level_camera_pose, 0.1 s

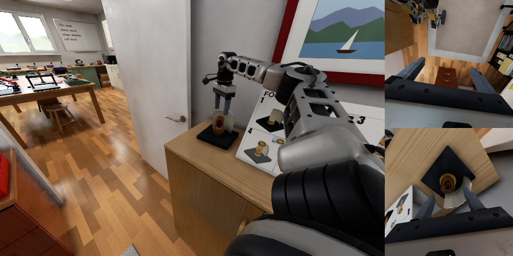R 138 242 597, -1 100 0, -35 -1 94, 68. L -366 -9 -202, 0 100 0, -70 0 -72, 110. Base. Head -46 30. Camera 400, 0 50 87, 100 0 0
R534560399499600500465499594068 L408498200500600500430500428110 B500500500 E500500

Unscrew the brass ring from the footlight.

R534564399499600500466499594068
